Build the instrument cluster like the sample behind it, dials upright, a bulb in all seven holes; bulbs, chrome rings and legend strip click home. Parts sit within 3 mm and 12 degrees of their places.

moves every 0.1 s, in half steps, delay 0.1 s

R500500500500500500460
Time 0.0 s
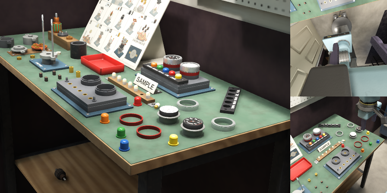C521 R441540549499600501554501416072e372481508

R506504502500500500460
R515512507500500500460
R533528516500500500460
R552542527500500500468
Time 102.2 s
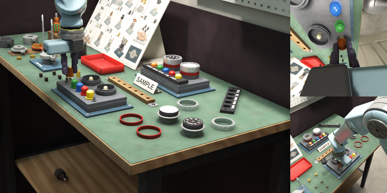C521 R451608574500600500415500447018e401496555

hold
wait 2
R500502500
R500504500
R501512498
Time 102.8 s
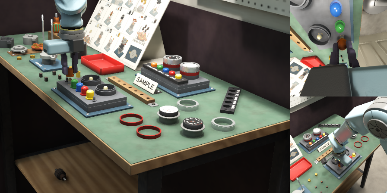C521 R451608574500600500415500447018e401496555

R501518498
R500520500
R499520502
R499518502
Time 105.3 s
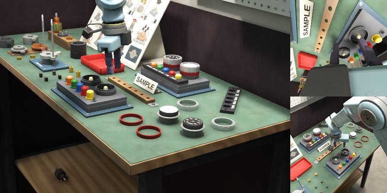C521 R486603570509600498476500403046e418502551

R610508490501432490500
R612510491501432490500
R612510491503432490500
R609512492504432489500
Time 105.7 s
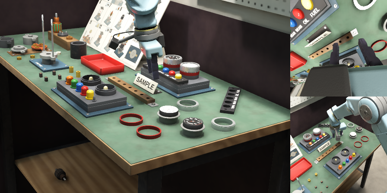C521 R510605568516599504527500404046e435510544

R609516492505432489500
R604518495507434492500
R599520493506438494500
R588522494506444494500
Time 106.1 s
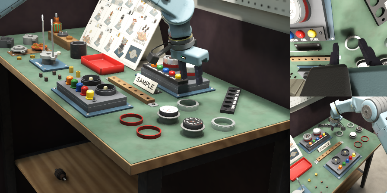C521 R533608566517597517570500428046e452524533

R570522497508452496500
R558522497507460498500
R551522499505464497500
R540524498505470497500
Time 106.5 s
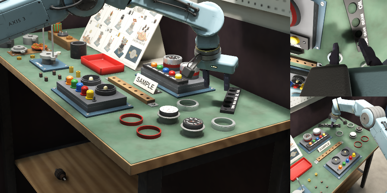C521 R547612565513596525589500454046e465544527

R527526500504476499500
R513518500503486499500
hold
hold
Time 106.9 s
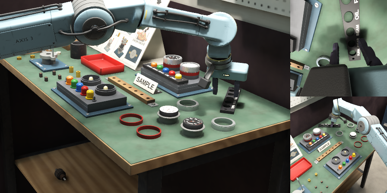C521 R553617565509595530596500471046e470560528

hold
hold
B506500500
B515500500
B520500500
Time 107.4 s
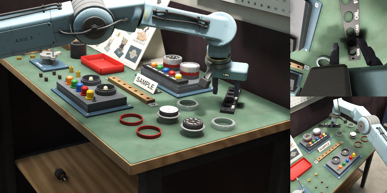C521 R553616565509595530595500470046e471559528

hold
hold
hold
hold
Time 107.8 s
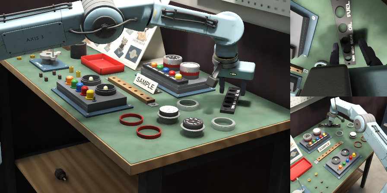C521 R558617568509595530595500470046e475560531

hold
hold
hold
R503508505504500499500
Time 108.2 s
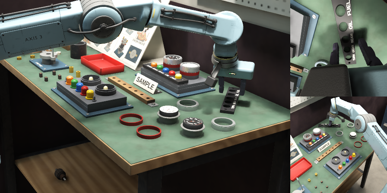C521 R558616568509595530595500470046e475559531

R506516508507498498500
R505524506
R501524503
R500520500
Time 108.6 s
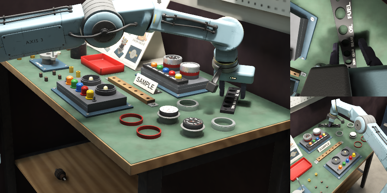C521 R558620569510594533596500471046e475562530

R503512499500500500460
R503504499500500500460
R502500501500500500460
R500500500500500500463
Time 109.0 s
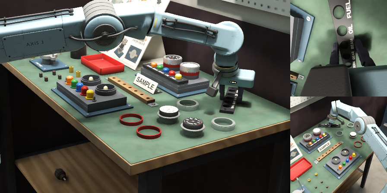C521 R559622569510594533596500471037e476564530

hold
hold
hold
hold
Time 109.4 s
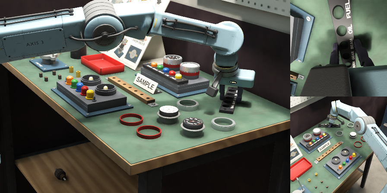C521 R559622569510594533596500471036e476564530

hold
R500488500
R500476500500502500500
R490470499500510500500
R477472499500520500500
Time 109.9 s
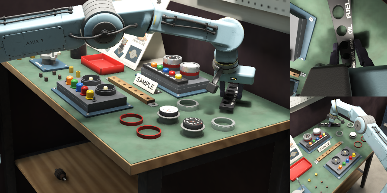C521 R559619569510594533595500470036e476563530

R471472497500526500500
R461474498500532500500
R451478497500536500500
R444478497500538500500
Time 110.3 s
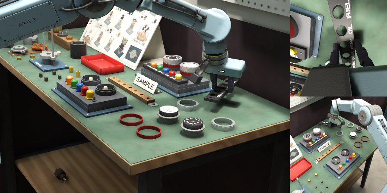C521 R553615568516594531588500453036e470544528

R437480495500544500500
R424480495500552500500
R411478495500558500500
R404480493499562502500
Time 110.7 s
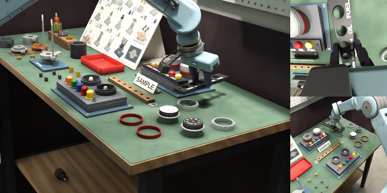C521 R536609567527594522564500423036e458524530

R398482491499566502500
R398484491499566502500
R402486492497564501500
R404488491497562501500
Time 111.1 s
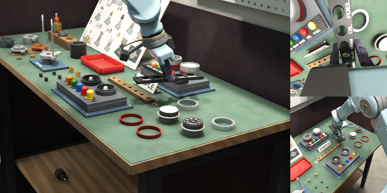C521 R515606565534594508520501402036e439508542

R406490494500560500500
R404492493500562500500e419476546
R402494492499562502500e427478534
R398496491499564502500e427484534
